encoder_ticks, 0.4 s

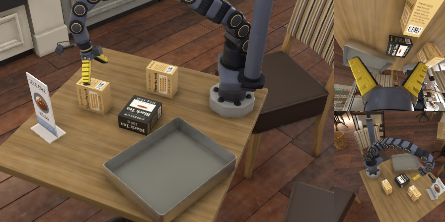R joints -31 19 14 10 -8 31 26, 458 132 962, -26 8 -96, -28 -96 -1, 88. Camera 194 1267 1776, 3 -76 -65, -100 -4 1
1690,2261,2206,2165,1958,2404,2345,88

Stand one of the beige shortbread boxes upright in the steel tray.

1865,2340,2154,2083,2075,2460,2269,88
